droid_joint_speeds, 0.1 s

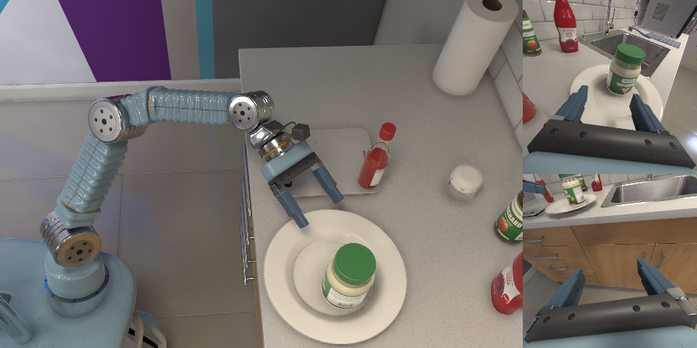R joints 0 -45 -2 123 20 48 133, 326 -252 928, 81 40 -42, 45 -89 2, 94. L joints 43 19 66 66 -1 52 141, 618 198 1008, 68 -63 -38, -68 -73 -1, 76. Torso joints 242. Camera 543 -318 1896, -4 54 -84, 99 15 5

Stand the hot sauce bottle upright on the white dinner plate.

[0.00, 0.00, 0.00, 0.00, 0.00, 0.00, 0.00, 0.00, 0.89, -0.46, 0.21, 0.44, 0.42, -0.58, -0.03, 0.19, -0.001]
